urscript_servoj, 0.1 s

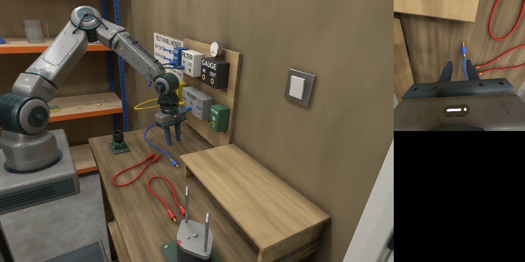R joints -42 49 -67 116 61 50 22, 528 -72 106, 11 -5 -99, -98 -18 -10, 33. Torso joints 516. Camera 127 -888 582, 47 77 -43, 86 -51 5
servoj([-0.7272, 0.8555, -1.1687, 2.0252, 1.0632, 0.8813, 0.3813])
rq_move(178)
set_torso([0.516])

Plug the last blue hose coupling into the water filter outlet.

servoj([-0.7002, 0.9005, -1.1588, 2.0334, 1.0878, 0.8887, 0.4729])
